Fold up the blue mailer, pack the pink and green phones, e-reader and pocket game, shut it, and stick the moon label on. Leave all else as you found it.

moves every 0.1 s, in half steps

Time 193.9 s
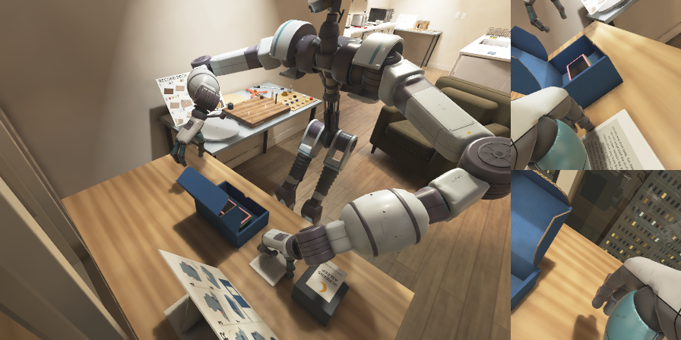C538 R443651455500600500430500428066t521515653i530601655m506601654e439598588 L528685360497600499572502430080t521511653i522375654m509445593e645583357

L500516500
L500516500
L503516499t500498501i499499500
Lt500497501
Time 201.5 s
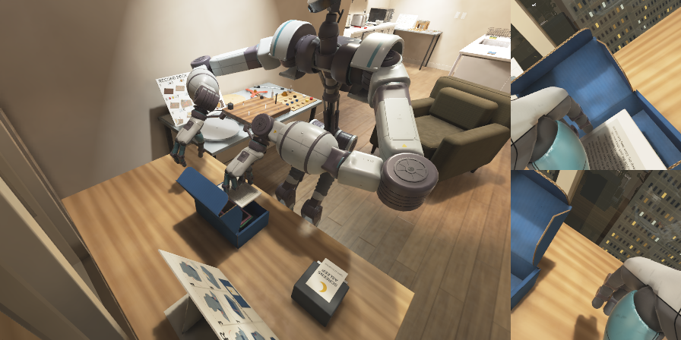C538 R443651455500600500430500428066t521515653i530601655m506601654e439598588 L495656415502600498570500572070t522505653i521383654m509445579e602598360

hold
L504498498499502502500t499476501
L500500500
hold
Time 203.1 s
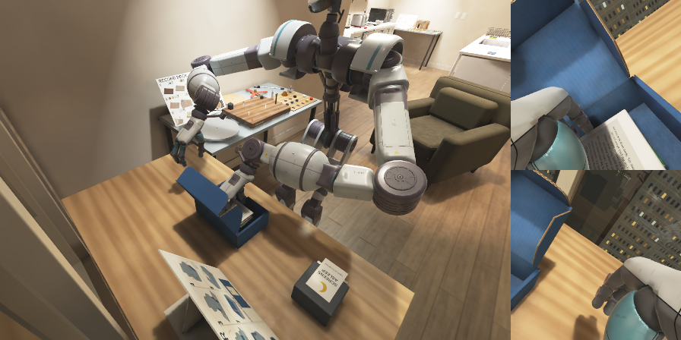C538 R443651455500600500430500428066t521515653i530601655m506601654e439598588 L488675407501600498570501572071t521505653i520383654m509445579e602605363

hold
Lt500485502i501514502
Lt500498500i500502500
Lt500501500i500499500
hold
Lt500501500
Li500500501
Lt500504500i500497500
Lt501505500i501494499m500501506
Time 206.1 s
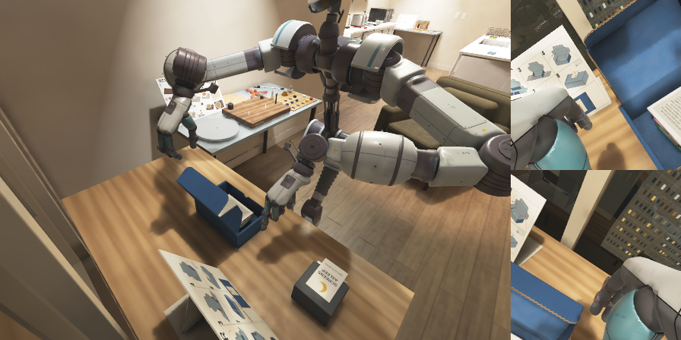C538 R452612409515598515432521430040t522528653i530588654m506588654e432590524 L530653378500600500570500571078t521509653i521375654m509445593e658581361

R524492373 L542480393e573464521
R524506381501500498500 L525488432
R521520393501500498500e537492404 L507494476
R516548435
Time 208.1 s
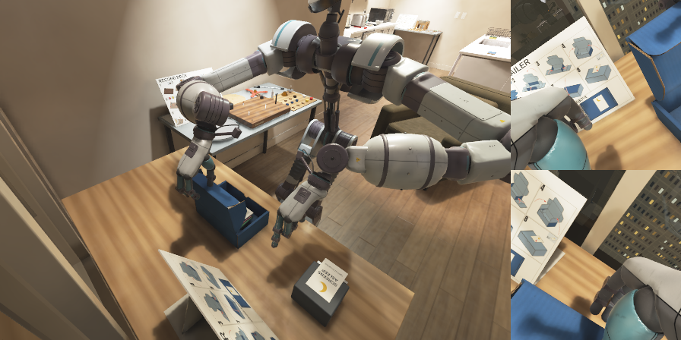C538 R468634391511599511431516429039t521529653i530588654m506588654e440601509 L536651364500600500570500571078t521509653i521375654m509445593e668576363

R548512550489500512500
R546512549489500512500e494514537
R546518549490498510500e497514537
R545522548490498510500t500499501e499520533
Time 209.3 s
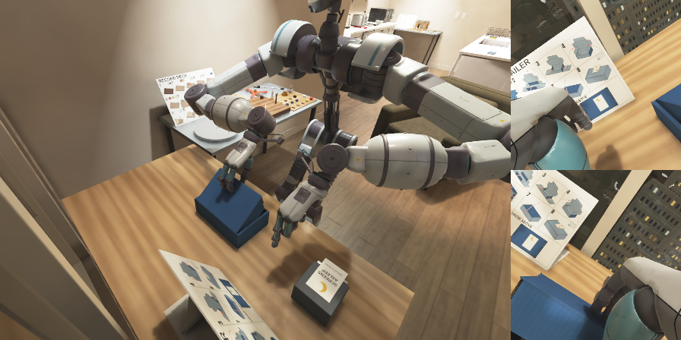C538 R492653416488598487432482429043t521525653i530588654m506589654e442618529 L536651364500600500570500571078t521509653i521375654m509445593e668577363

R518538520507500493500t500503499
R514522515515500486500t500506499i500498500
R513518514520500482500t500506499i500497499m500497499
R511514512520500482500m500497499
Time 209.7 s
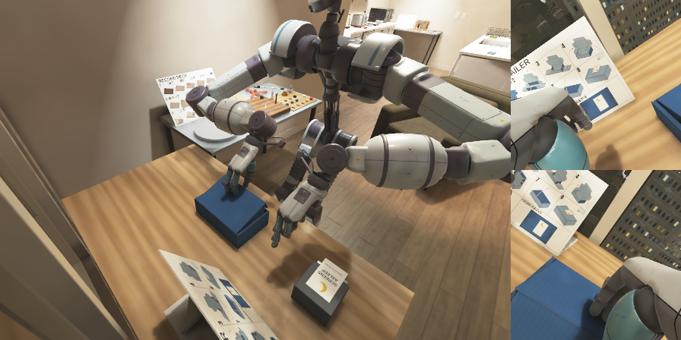C538 R496659420496600496431494428037t522531652i530586654m506590654e443620530 L536651364500600500570500571078t521509653i521375654m509445593e668576363

R511518512517502483500t500497501i500502501m500498500
R511524512514502487500i500503501
R512526511508500491500e502504501
R510522510506498495500
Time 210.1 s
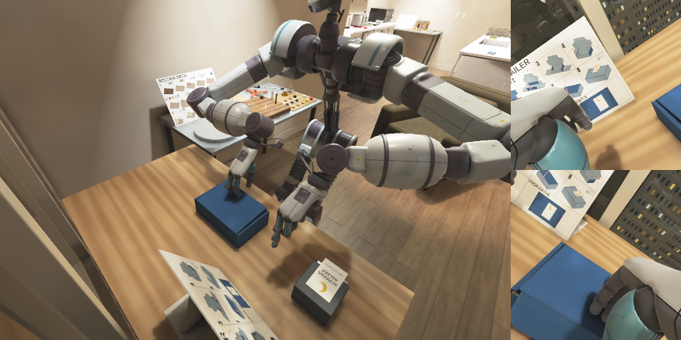C538 R499663423505600505430507429040t522528653i530590655m506588654e444621530 L536651364500600500570500571078t521509653i521375654m509445593e668576363

hold
hold
Ri501496500
hold
R502508501i501495500
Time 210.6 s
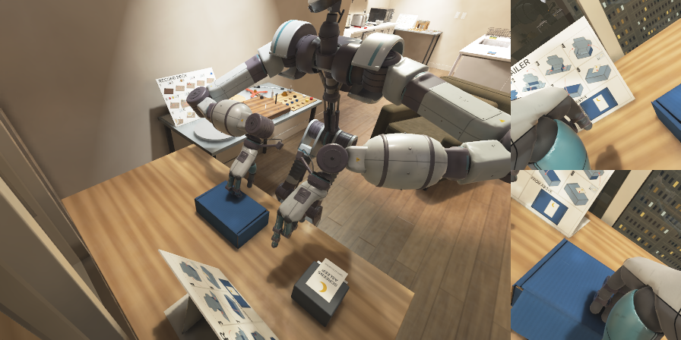C538 R499664423506600506431508428041t521528653i530591655m506588654e444621530 L536651364500600500570500571078t521509653i521375654m509445593e668576363

Ri500495499
R502510501i500494499
hold
R503510502
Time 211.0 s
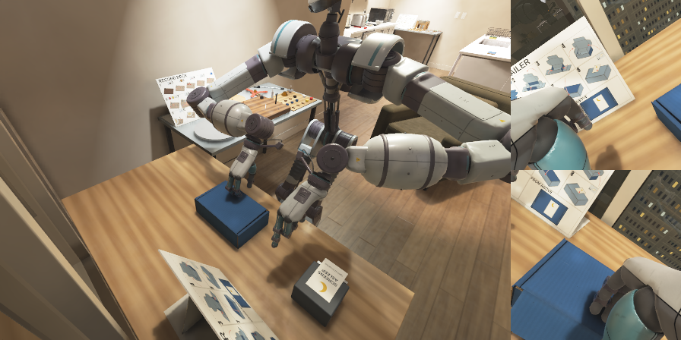C538 R499664423506600505431508428040t521528653i530589655m506588654e444621530 L536651364500600500570500571078t521509653i521375654m509445593e668576363

R503510502
R503512502i500495500
hold
hold
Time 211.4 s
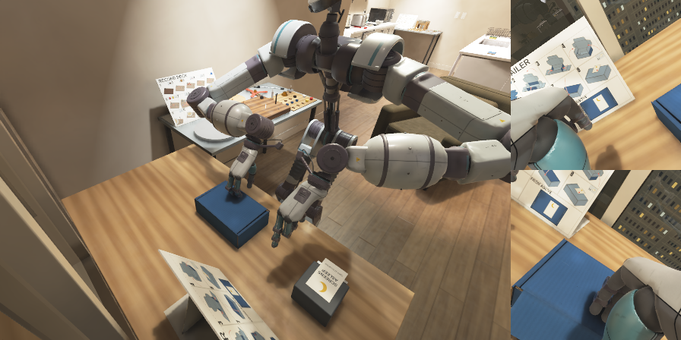C538 R499664423505600505431507428040t521528653i530589655m506588654e444621530 L536651364500600500570500571078t521509653i521375654m509445593e668576363

Ri500495499
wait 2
R502500501501500498500i500495499
R503498502503500499500
R502492501i500497500
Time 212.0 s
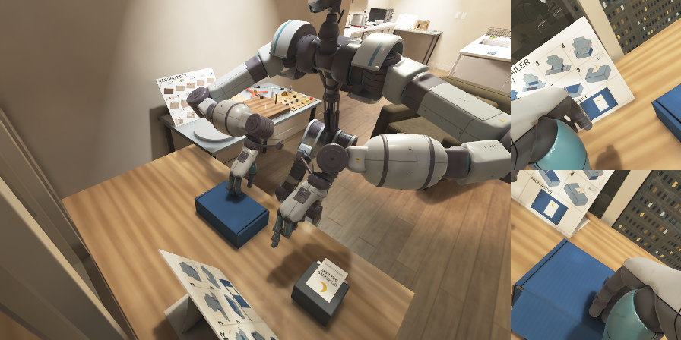C538 R500664423506600506431508428038t521528653i530584654m506588654e444621530 L536651364500600500570500571078t521509653i521375654m509445593e668577363

R502488501i500503501m500501500
R502478501501500498500i500504501
R502472501i500504501
R502468501i500503500
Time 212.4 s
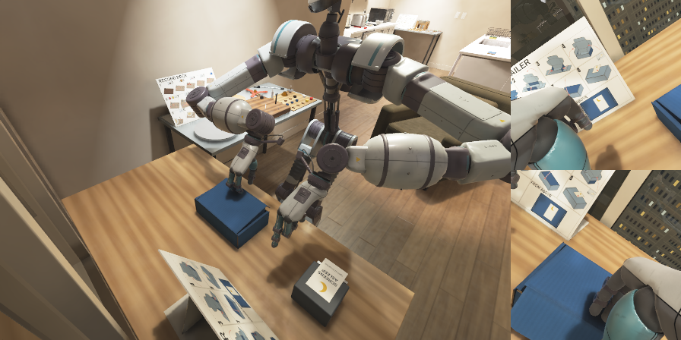C538 R500660424506600506431509428040t521528653i530587655m506589654e444620529 L536651364500600500570500571078t521509653i521375654m509445593e668576363

R502468504i500502500
R507460507e492480487
R512452511m500499500
R513446514i500499500
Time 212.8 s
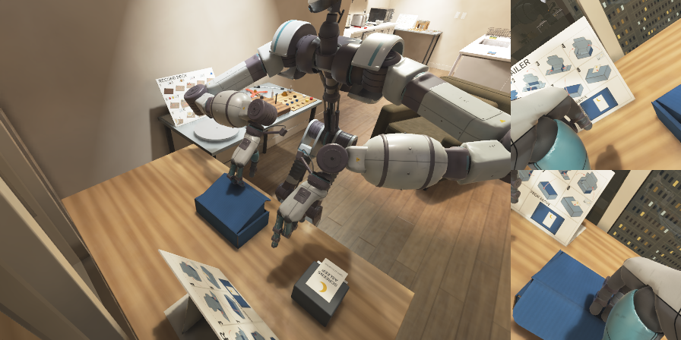C538 R502650425506600506431509429040t521528653i530589655m506589654e442617526 L536651364500600500570500571078t521509653i521375654m509445593e668576363

R513450514
R507470507
R503490502
hold
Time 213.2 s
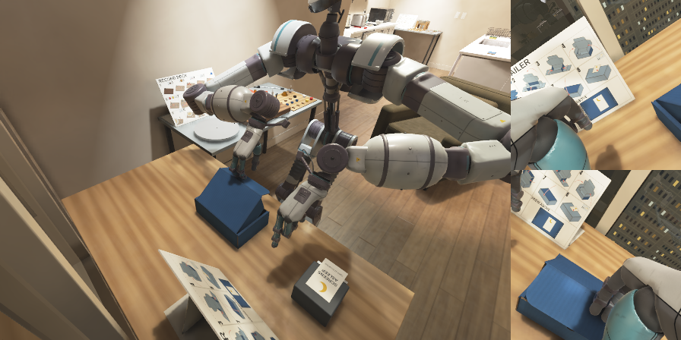C538 R503644427506600506431509429040t521528653i530588655m506588654e442615524 L536651364500600500570500571078t521509653i521375654m509445593e668577363

hold
R497488498t500498500i500502500m500502500
R493476493t500495500i500505500m500505500
R489472488499500502500t500492500i500508500m500508500
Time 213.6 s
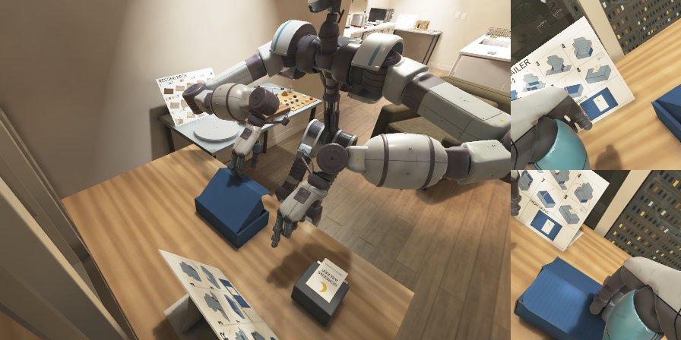C538 R502641426506600506431509429046t521525653i530591655m506591654e441614523 L536651364500600500570500571078t521509653i521375654m509445593e668576363

R485480483498500503500t500490500i500510500m500510500e493480493
R479490478498500503500t500489500i500510500m500510500e493482495
R474498475497500505500i500507500m500507500
R475512476495500504500
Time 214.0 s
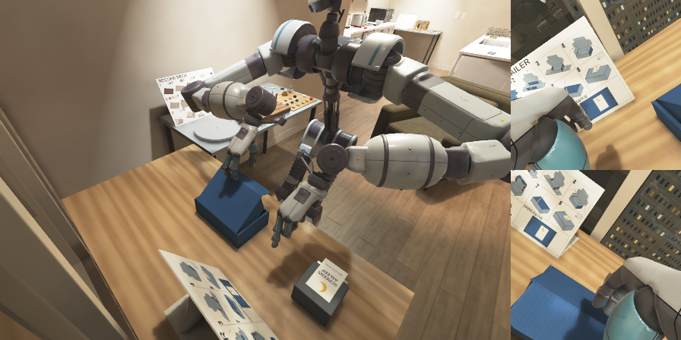C538 R497639421503600504430505428069t521513653i530602655m506602654e440611522 L536651364500600500570500571078t521509653i521375654m509445593e668576363

R482520480
R488530489
R493532493
R496530495
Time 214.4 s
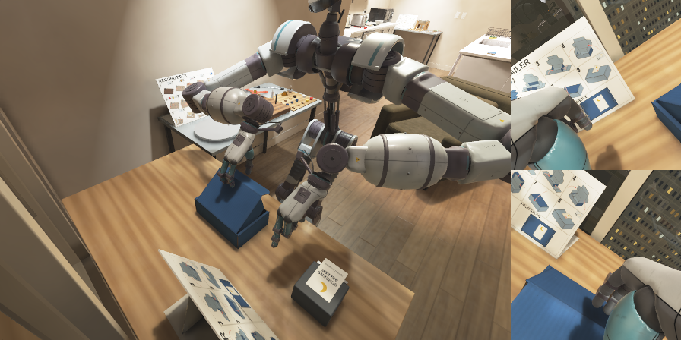C538 R495645419503600503431504428070t521513653i530603655m506603654e441613524 L536651364500600500570500571078t521509653i521375654m509445593e668576363

R496526495499500502500
R495522494493500507500
R491520492488500511500
R488518489489500509500e498502510
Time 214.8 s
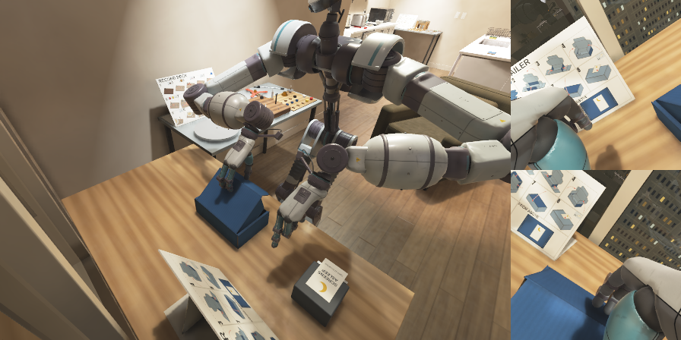C538 R493650417498600498431497428071t521512653i530603655m506603654e442615526 L536651364500600500570500571078t521509653i521375654m509445593e668576363

R486516488494500505500
R486516485t500501500
R487516484t500502500
R484518484501500498500
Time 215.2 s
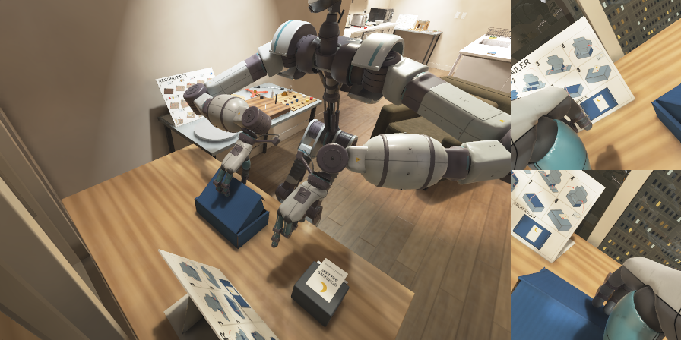C538 R490653414496600497431495428072t521511653i530603655m506603654e442616526 L536651364500600500570500571078t521509653i521375654m509445593e668576363

R485518487t500503500
R495518494495500504500
R505520503489500509500t500504500
R510524510485500514500
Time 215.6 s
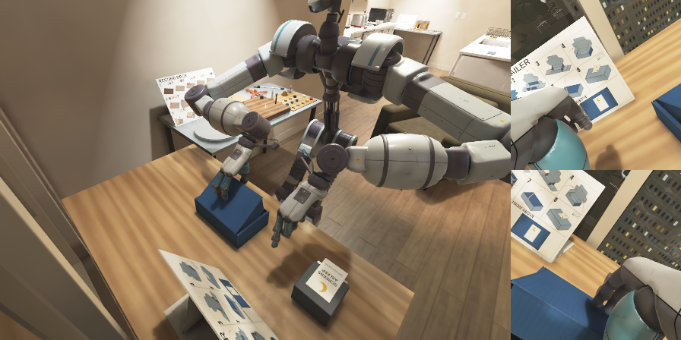C538 R490657413493599493431490429071t521511653i530603655m506603654e442618527 L536651364500600500570500571078t521509653i521375654m509445593e668577363

R511524512485500514500
R509524511488498511500t500504500
R509524508493500507500e504510512
R505516506497500505500
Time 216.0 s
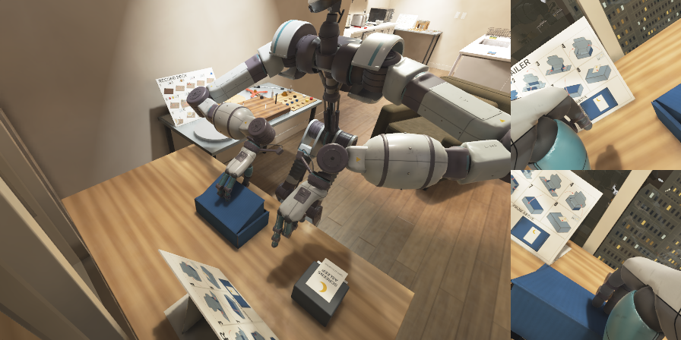C538 R491661415486598486432480429070t521513653i530603655m506604654e444621531 L536651364500600500570500571078t521509653i521375654m509445593e668576363

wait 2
R500502500
Rt500507500i500496500m500498500
R503500502503500495500
R507500507507500493500
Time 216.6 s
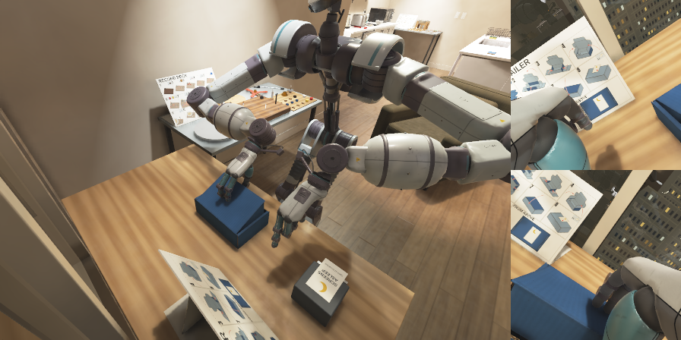C538 R492662415485598485432479429069t521514653i530603655m506605655e444621531 L536651364500600500570500571078t521509653i521375654m509445593e668576363

R509500511512500489500t500505500m500497500
R509500511514500487500t500503500m500496500
R512500511516500484500t500505500i500496500m500495500
R514502512516500484500t500506499i500495499m500495499
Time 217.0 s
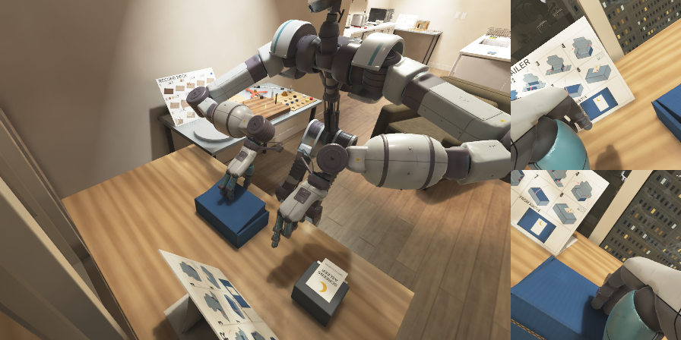C538 R494662417492599493431489428063t521518653i530600655m506604655e444621530 L536651364500600500570500571078t521509653i521375654m509445593e668576363

R512504511514502487500t500507499i500495499m500495499
R511508512510500490500t500507499i500494499m500495499
R509506508t500507499i500494500m500495500
Rt500507499i500493500m500495500
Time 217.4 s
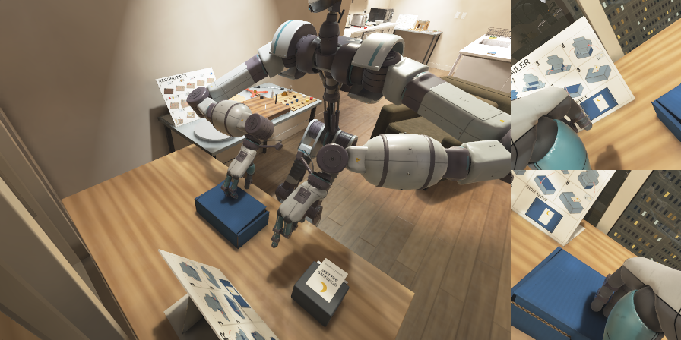C538 R497663420501600501431501428049t522526652i530595654m506597654e444621530 L536651364500600500570500571078t521509653i521375654m509445593e668576363

Rt500507499i500493500m500495500
R500500500t501507499i500493499m500495499
Rt501507499i500493499m500495500
R505504506502500497500t500507499i500493499m500495500
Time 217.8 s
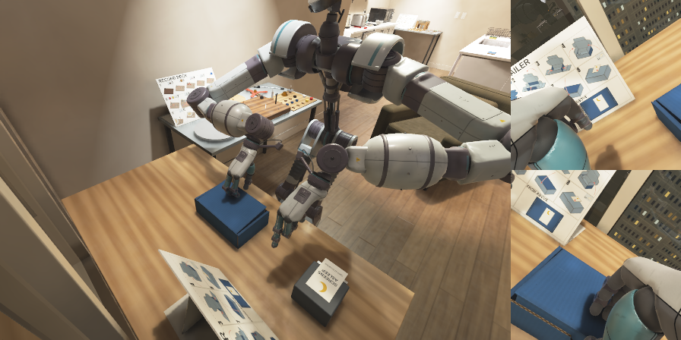C538 R497663420501600501431502428033t522535651i530587653m506591653e444621530 L536651364500600500570500571078t521509653i521375654m509445593e668576363

R516510516508500491500t500507499i500494499m500495500
R518514520511500491500t499490503i500504502m500500501
R512508511i500507502
R503502502t499489502
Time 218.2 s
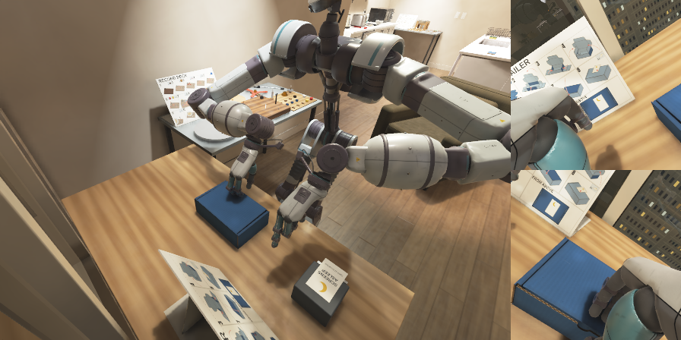C538 R500664424506600506431509428034t522532653i530586654m506588654e445623530 L536651364500600500570500571078t521509653i521375654m509445593e668576363

Ri500504500
Ri500503501
R498504499
R500506500
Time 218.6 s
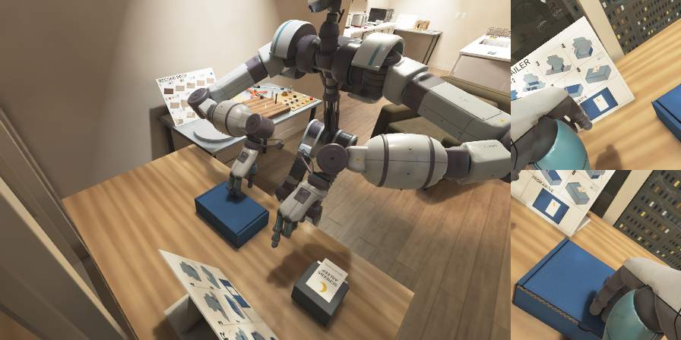C538 R500664424506600506431509428040t521528653i530589655m506588654e445623530 L536651364500600500570500571078t521509653i521375654m509445593e668576363

R500508500i500502500
R500508500
R500508500i500501500
R500508500i500501500
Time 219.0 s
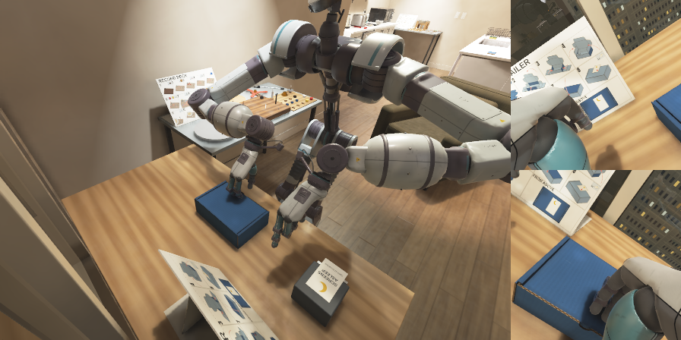C538 R500666424506600506431509428040t521528653i530589655m506588654e445623530 L536651364500600500570500571078t521509653i521375654m509445593e668576363

R500506500
R500506500
R500510500i500500499
hold
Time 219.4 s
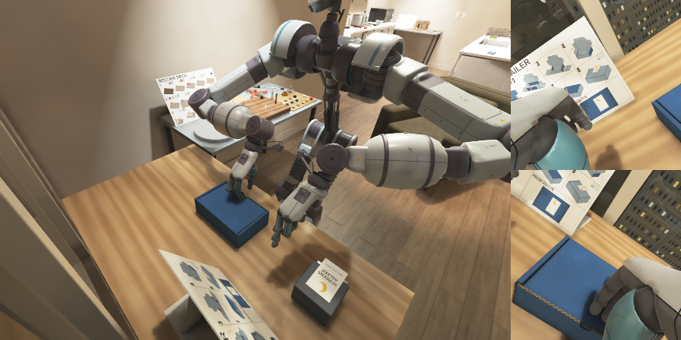C538 R500666423506600506431508428040t521528653i530589654m506588654e445624531 L536651364500600500570500571078t521509653i521375654m509445593e668576363

hold
Ri500500501
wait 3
Ri500501501 Li501500500m500500501
Lt500501500i503498500m499499514
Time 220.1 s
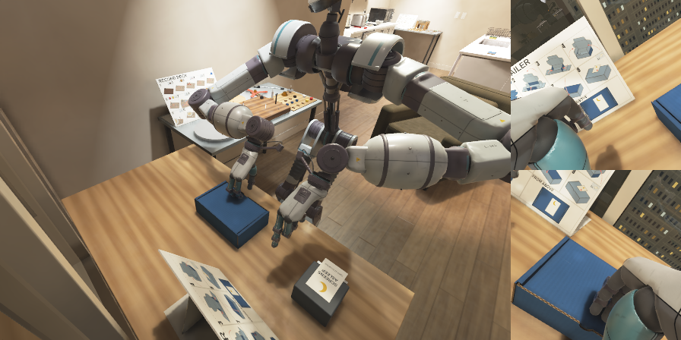C538 R500666423506600505431508428040t521528653i530588655m506588654e445624531 L536651364500600500570500571078t521509653i522375654m509446594e668576363

Lt500503499i505496499m498486539
Lt500504499i507496500m497450556
Li506497500m498435545
Lt500502499m499448519
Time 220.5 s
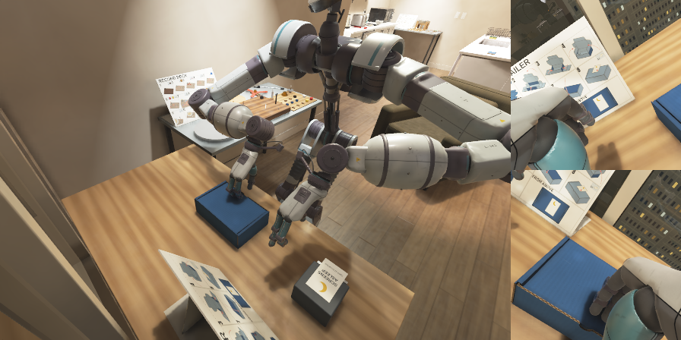C538 R500666423506600505431508428040t521528653i530588655m506588654e445624531 L536651364500600500570500571111t521513652i530371654m506391655e668576363

Lm500472501
Ri501501500 Li500499500m500486499
Lt500501500
hold
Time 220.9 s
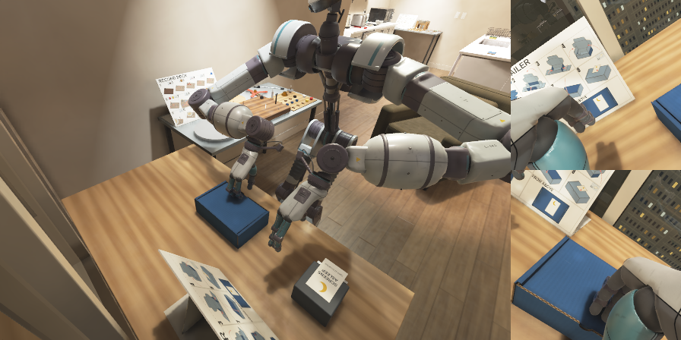C538 R500666423506600505431508428040t521528653i530588654m506588654e445624531 L536651364500600500570500571119t521514652i530371654m506371655e668576363

R502510501
Ri500501501 Lm500499500
R502508501 L525500495493500507500t500492502i500504501m500503500
R502504501 L570498490479500520500t500489502i500507501m500507500
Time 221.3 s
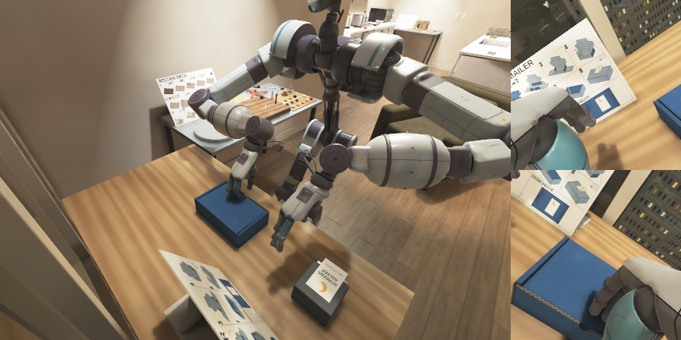C538 R499666423506600505431508428039t521528653i530587655m506588654e445624531 L539651363497600496570505571115t521510653i530376655m506372655e671576364

R502500501 L606494488470498530500t500489501i500509500m500510500
R503496502i500503500 L616492490468500532500t500491500i500505499m500511500
R502486501 L608494492470500530500t500491499i500503498m500511500
R497464501i500500499 L594498490472500527500t500490500i500504499m500511500
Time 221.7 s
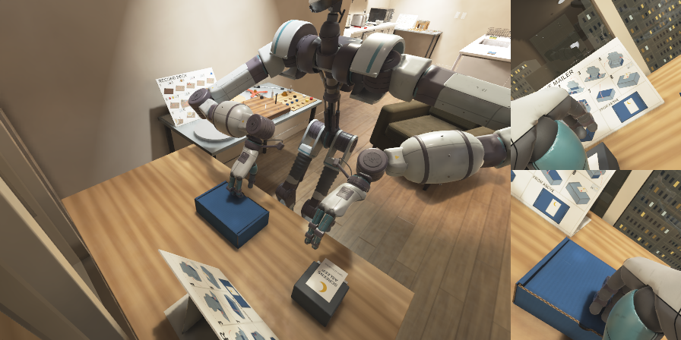C538 R500664424506600506431508428040t521528653i530589655m506588654e445623531 L561649359475593474565536567090t522496653i530385655m506386654e698568381

R496448499i500499500 L586500491473500525500t500490500i500507500m500511500
R480446501500494500500e480466501 L584508490474500523500t500489500i500509500m500511500
R456456504499486502500e471454531 L582520491477500523500t500490500i500510500m500511500
R434460508499480502500e466450557 L575530491478500521500t500491500i500510500m500510500
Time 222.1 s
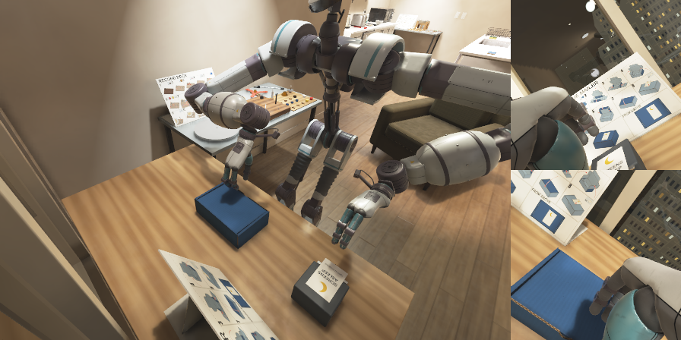C538 R494653424505600506436507424040t521528653i530588655m506588654e441617532 L578650356460581458556558559065t522484653i530396655m506400655e710559392

R413470513497472501500e466446584 L547560491484500516500t500491500i500510500m500510500
R397482516496466502500e467446604 L516592491t500492500i500510500m500511500
R385486515494464501500e475444609 L490588483t500491500i500511500m500506500
R385488515494464501500e483446602 L482564477500500500500t500492500i500507500m500505500
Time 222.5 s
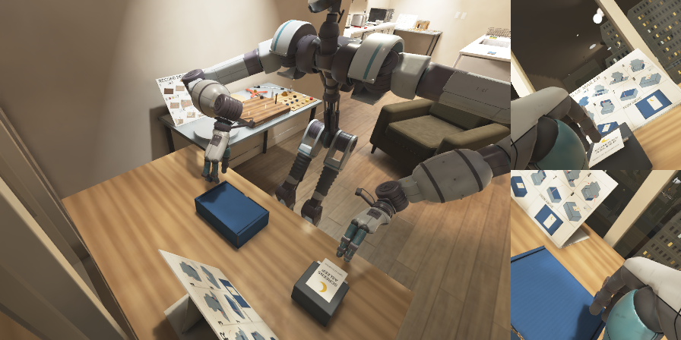C538 R472649427502600504456505410040t521528653i530588655m506588654e435606551 L580666353456577454553564556042t521473653i530409655m506411655e706565388

R385484518494464501500e488446594 L485532483t500497500i500506500m500504500
R393486518494464501500e494454579 Lt500501500i500502500m500501500
R428490513494476501500e497470549 Lt500496499i500505499m500502499
R469496506 Lt500499500i500502500m500501500
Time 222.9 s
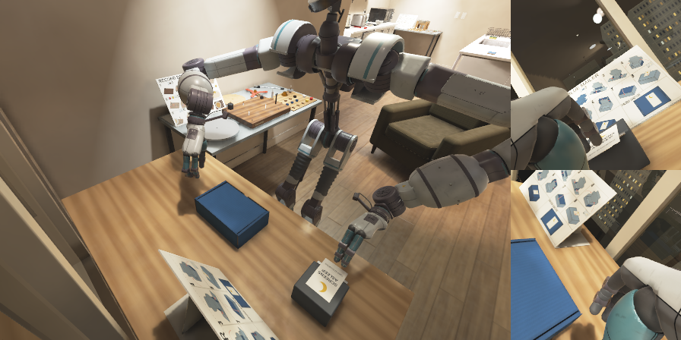C538 R455646430500600501475501403040t521528653i530588655m506588654e433596566 L579668352456577454553564556037t521471653i530413655m506414654e704568386

Lt500497500i500503500m500501500
Lt500493499i500505499m500503500
Lt499500500i501500500m500501500
Lt500502500i500498500m500499500
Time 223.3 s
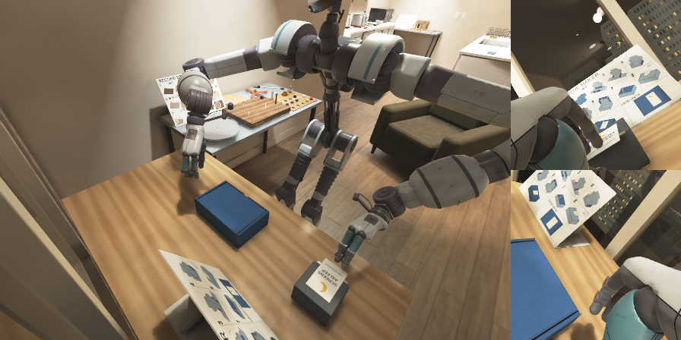C538 R454646430500600501475501403040t521528653i530588655m506588654e433596567 L579668352456577454553564556028t521466653i530418654m506416654e704568386

hold
R501502503 Lm500499500
L500500500
hold
hold
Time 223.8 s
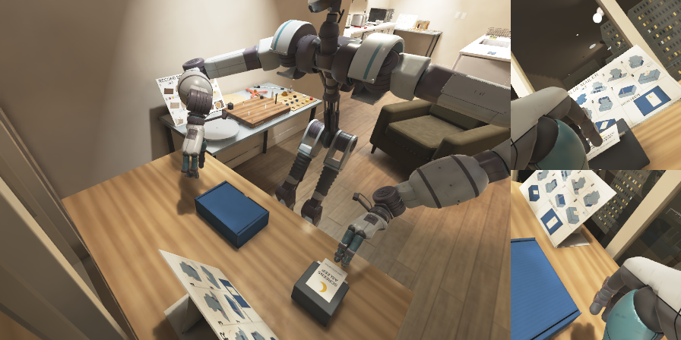C538 R454647430500600501475501403040t521528653i530588655m506588654e433596567 L579668352456577454553564556034t521469653i530415655m506414654e704568386

L490500490
L481500482
L474502477
L475504476
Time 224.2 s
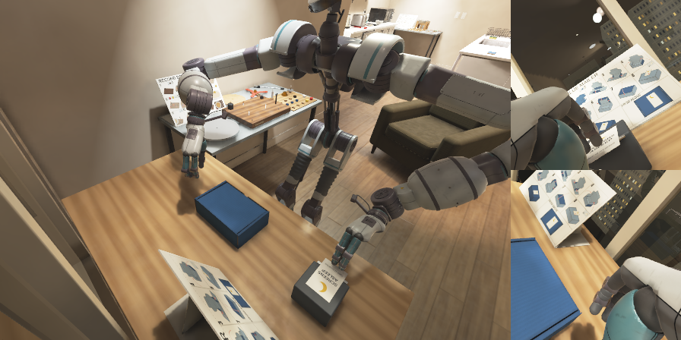C538 R454647430500600501475501403040t521528653i530588655m506588654e433596567 L576668349456577454553564556034t521469653i530415655m506414654e702570384

L477502477
L478500480500498500500
L486500488
hold
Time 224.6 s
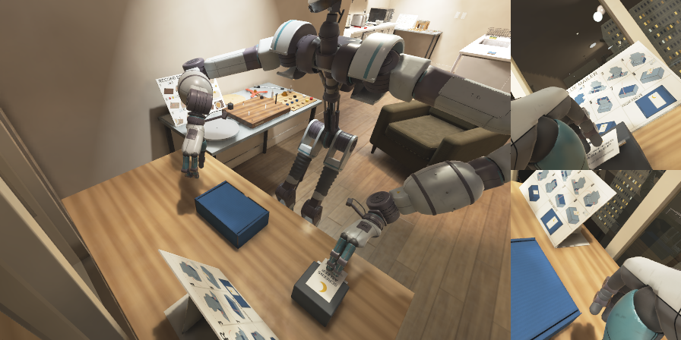C538 R454647430500600501475501403040t521528653i530588655m506588654e433596567 L571669345456577454553564556034t521469653i530415655m506414654e699572382

hold
L500500500
hold
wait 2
L500502500
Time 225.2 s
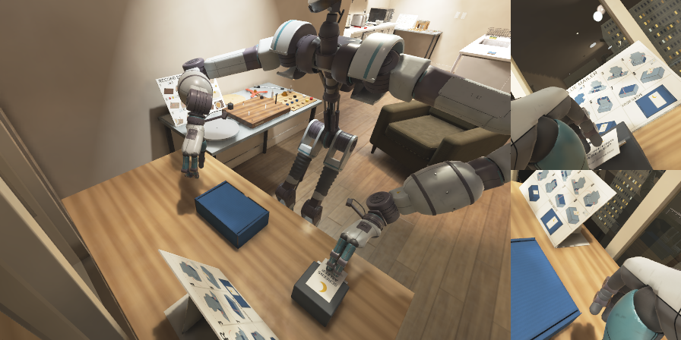C538 R454647430500600501475501403040t521528653i530588655m506588654e433596567 L571669345456577454553564556034t521469653i530415655m506414654e699572382

hold
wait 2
Lt500497500i500503500m500503500
L500498500t500495500i500505500m500505500
hold
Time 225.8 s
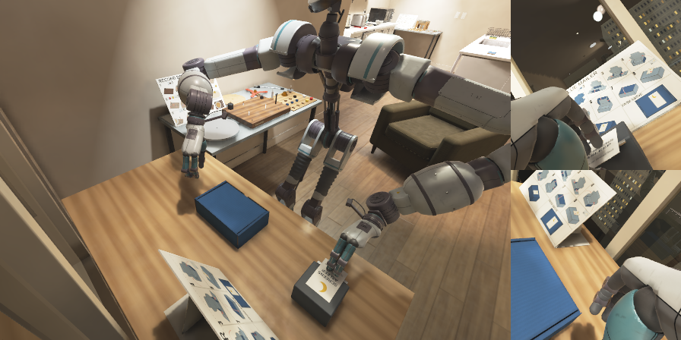C538 R454647430500600501475501403040t521528653i530588655m506588654e433596567 L571669345456577454553564556027t522466653i530418655m506418654e699572382

Lt500496500i500505500m500505500
Lt500497500i500505500m500505500
Lt500497500i500505500m500505500
Lt500496500i500505500m500505500
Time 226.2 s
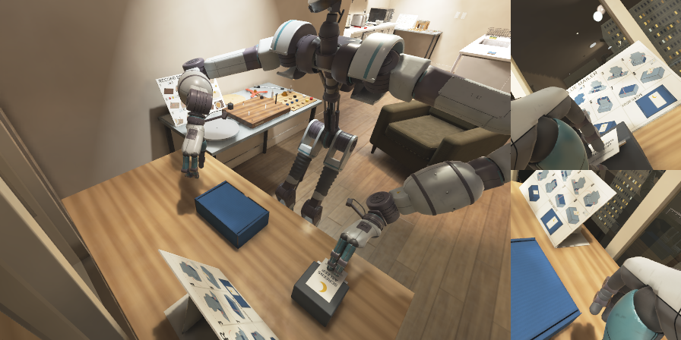C538 R454647430500600501475501403040t521528653i530588655m506588654e433596567 L571669345456577454553564556019t522463653i530424655m506423654e699572382

Lt500496500i500505500m500505500
Lt500496500i500505500m500505500
Lt500496500i500505500m500505500
Lt499500500i500505500m500500499
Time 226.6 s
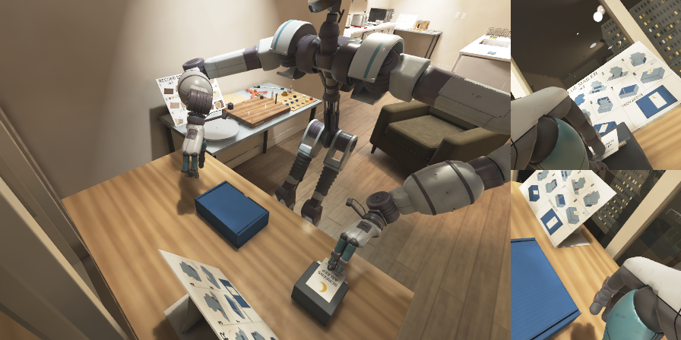C538 R454647430500600501475501403040t521528653i530588655m506588654e433596567 L571668345456577454553564556010t522459653i530429655m506428655e699572382

Lt500499499i500501499m500502499
Lt500494498i500504498m500503499
Lt501492498
Lt500494499
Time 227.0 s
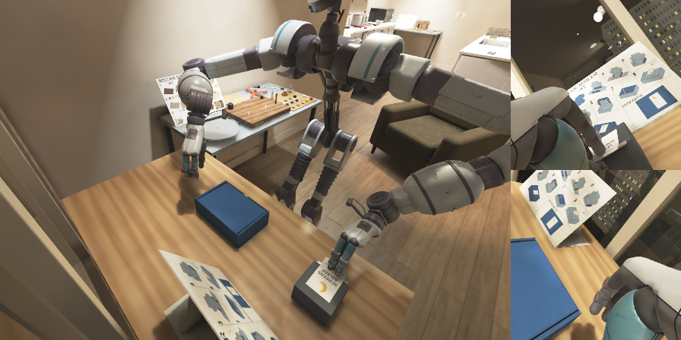C538 R454647430500600501475501403040t521528653i530588655m506588654e433596567 L571668345456577453553564556006t521456652i530431654m506428655e699572382

L501502498
L499500497i500504499
Lt500496499
Lt501494498i500505498m500504498
